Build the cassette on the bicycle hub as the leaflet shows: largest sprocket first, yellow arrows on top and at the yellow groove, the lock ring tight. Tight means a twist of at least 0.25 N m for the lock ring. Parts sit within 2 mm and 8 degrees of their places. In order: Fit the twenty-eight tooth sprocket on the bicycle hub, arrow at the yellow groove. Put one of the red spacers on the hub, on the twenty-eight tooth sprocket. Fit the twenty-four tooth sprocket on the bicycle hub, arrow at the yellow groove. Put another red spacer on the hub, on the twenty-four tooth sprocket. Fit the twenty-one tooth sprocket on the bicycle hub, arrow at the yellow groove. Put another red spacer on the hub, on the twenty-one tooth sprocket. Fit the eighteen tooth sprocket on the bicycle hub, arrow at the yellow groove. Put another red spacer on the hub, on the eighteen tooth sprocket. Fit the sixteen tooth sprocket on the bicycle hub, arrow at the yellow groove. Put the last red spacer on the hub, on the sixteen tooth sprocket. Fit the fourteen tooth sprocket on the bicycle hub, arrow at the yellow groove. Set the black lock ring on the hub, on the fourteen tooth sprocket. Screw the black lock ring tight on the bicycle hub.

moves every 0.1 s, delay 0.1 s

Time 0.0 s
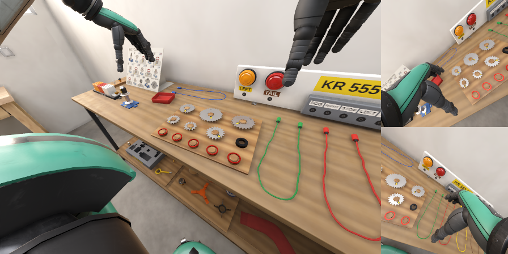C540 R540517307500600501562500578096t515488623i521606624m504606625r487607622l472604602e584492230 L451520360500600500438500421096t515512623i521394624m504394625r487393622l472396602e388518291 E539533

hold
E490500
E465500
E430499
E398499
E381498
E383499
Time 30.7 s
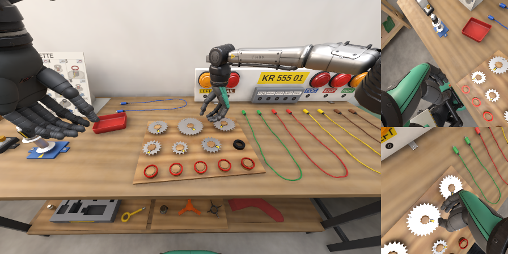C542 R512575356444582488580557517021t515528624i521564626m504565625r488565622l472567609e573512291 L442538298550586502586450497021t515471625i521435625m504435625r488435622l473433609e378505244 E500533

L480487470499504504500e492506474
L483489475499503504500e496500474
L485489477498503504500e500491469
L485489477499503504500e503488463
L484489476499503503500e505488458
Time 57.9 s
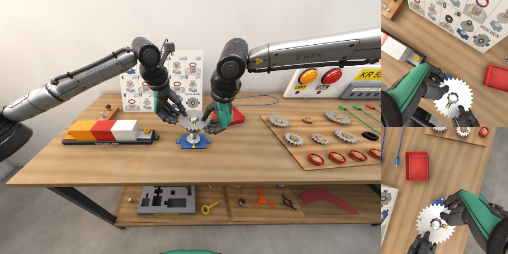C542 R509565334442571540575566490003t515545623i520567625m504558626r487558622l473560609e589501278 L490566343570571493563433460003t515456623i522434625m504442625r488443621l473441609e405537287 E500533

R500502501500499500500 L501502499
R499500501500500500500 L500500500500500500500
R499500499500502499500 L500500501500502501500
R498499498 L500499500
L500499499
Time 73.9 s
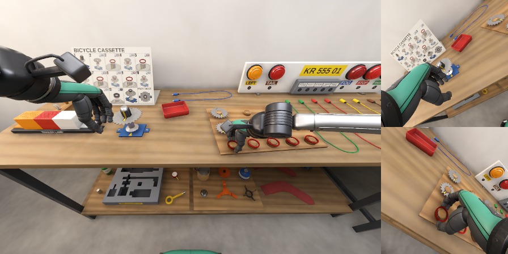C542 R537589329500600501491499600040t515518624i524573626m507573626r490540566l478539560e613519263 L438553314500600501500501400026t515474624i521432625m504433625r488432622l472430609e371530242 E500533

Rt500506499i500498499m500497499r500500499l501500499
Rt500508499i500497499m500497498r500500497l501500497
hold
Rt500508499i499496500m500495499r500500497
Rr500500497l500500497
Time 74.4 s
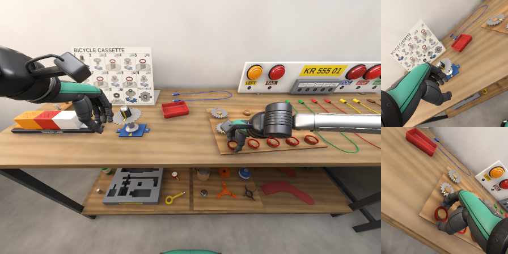C542 R537589329500600501491499600038t515519624i524572625m506572625r490540564l479539557e613519263 L438553314500600501500501400026t515474624i521432625m504433625r488432622l472430609e371530242 E500533

hold
Rt501508499i500496499r500500497
Rr500501497l500501498
R500498499
R500496499
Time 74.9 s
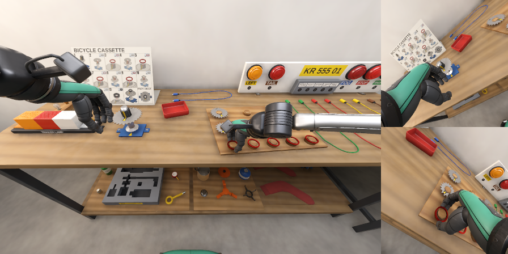C542 R537589329500600501491499600038t515519625i524572626m507571626r490540560l479539554e613519263 L438553314500600501500501400026t515474624i521432625m504433625r488432622l472430609e371530242 E500533

R500494500r499501499l500501499
R500492500
R500490500
R500486500
R500479500e501490495
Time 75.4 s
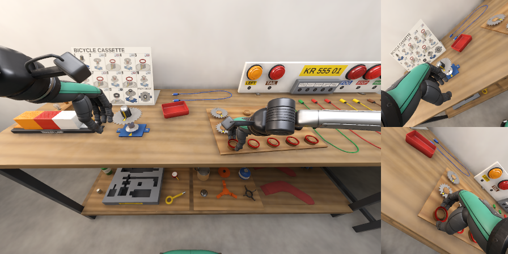C542 R537586329500600501491499600038t516519625i524572625m507571626r490541558l478541553e613519262 L438553314500600501500501400026t515474624i521432625m504433625r488432622l472430609e371530242 E500533

R503471496
R506462489
R513456482
R521453475
R529457474
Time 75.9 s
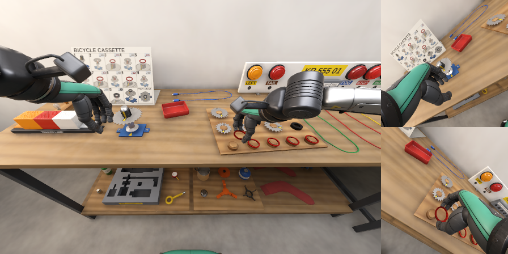C542 R540571325500600502492498600038t516519625i524572625m507571626r490541558l478541553e616515255 L438553314500600501500501400026t515474624i521432625m504433625r488432622l472430609e371530242 E500533

R534465479
R533474485499499500500
R528482490
R519489494
hold
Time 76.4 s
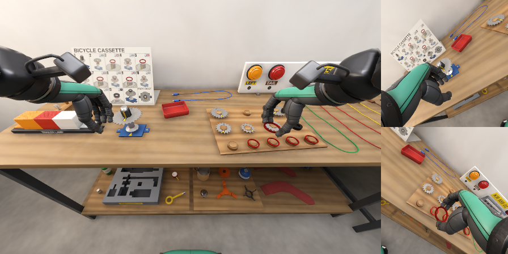C542 R555554315500600502491498600038t516519625i524572625m507571626r490541558l478541553e624524238 L438553314500600501500501400026t515474624i521432625m504433625r488432622l472430609e371530242 E500533

hold
R500500500
hold
B501502500
B502509500
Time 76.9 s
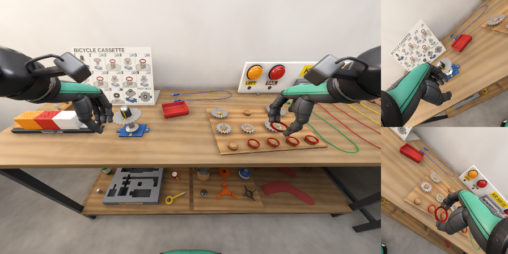C542 R558553315500600501491499600038t516519625i524572625m507571626r490541558l478541553e624525236 L438553314500600501500501400026t515474624i521432625m504433625r488432622l472430609e371530242 E500533

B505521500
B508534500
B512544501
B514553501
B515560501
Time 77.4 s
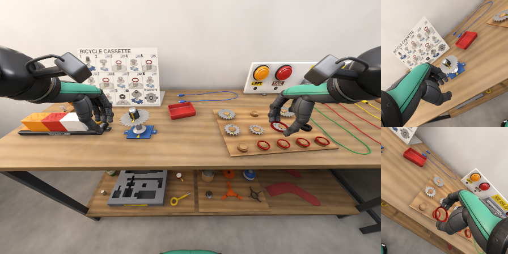C542 R557553315500600501491499600038t516519625i524572625m507571626r490541558l478541553e624525237 L438553314500600501500501400026t515474624i521432625m504433625r488432622l472430609e370530242 E500533

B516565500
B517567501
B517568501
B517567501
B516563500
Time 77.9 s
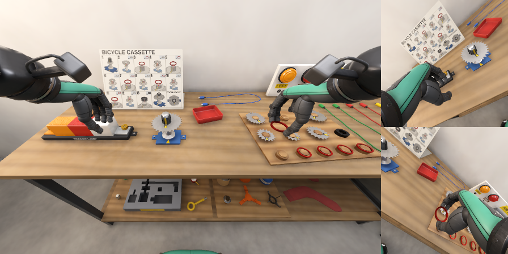C542 R558553315500600501491499600038t516519625i524572625m507571626r490541558l478541553e624525236 L438553314500600501500501400026t515474624i521432625m504433625r488432622l472430609e371530242 E500533

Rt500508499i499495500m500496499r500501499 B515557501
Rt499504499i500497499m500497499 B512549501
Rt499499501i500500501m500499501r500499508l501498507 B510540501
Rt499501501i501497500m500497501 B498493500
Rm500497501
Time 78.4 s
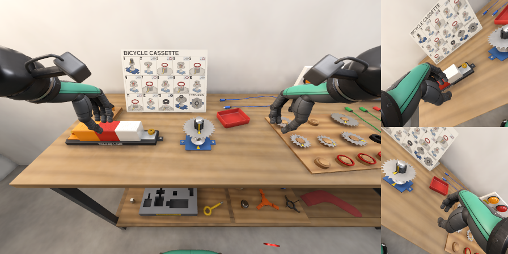C542 R558553315501600501491499600023t515528623i523567625m507565624r490541559l478540554e625525236 L438553314500600501500501400026t515474624i521432625m504433625r488432622l472430609e372530241 E500533

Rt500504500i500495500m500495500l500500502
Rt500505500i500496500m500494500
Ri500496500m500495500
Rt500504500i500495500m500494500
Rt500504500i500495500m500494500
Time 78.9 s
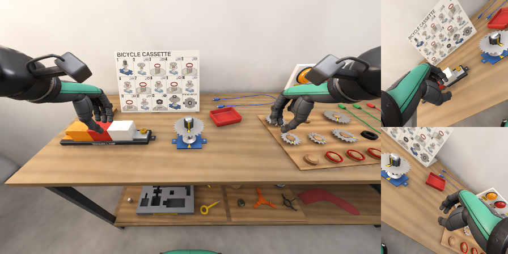C541 R557553315499600501491499600014t515532624i524562625m507559626r490540566l479539560e622525237 L438552314499600502500502400026t515474624i521432625m504433625r488432622l472430609e368530243 E500533

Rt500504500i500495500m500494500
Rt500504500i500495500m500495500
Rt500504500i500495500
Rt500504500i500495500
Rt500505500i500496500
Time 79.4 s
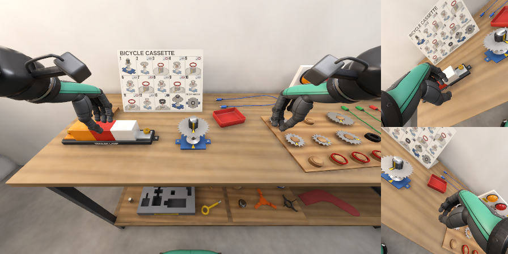C542 R557553315500600501491499600001t515537624i524555626m507551626r490540566l479539560e624525236 L438553314500600501500501400026t515474624i521432625m504433625r488432622l472430609e370530242 E500533

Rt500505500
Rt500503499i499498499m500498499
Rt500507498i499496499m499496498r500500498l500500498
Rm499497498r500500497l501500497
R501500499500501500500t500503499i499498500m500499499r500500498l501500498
